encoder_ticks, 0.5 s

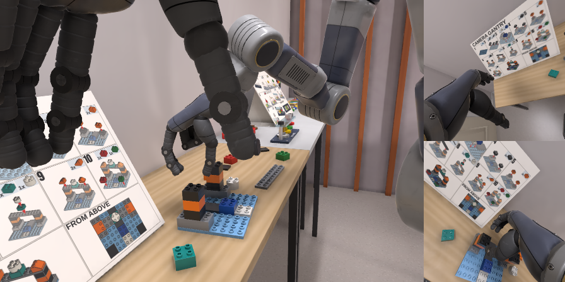R joints 4 16 -57 102 -19 -92 58, 415 1 123, 1 0 -100, 99 -13 1, 41, tips 15 18 124, 24 74 125, 6 75 125, -10 42 59, -22 41 53. L joints 37 14 -1 135 24 -115 -20, 349 311 260, 0 0 -100, -100 0 0, 96, tips 15 12 123, 21 -106 124, 4 -106 125, -13 -107 122, -28 -104 102. Torso joints 697. Base. Camera 276 452 296, 21 -94 -26, -98 -20 -5
2092,2233,1404,3209,1834,1002,2706,41,15,18,124,24,74,125,6,75,125,-10,42,59,-22,41,53,2474,2206,2041,3579,2318,735,1819,96,15,12,123,21,-106,124,4,-106,125,-13,-107,122,-28,-104,102,697,0,0,2048

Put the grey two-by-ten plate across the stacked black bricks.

2095,2239,1399,3214,1839,992,2707,45,15,14,125,23,81,126,6,71,123,-10,40,65,-22,40,58,2474,2205,2040,3579,2317,736,1819,96,15,12,123,21,-106,124,4,-106,125,-13,-107,122,-28,-104,102,697,0,0,2048
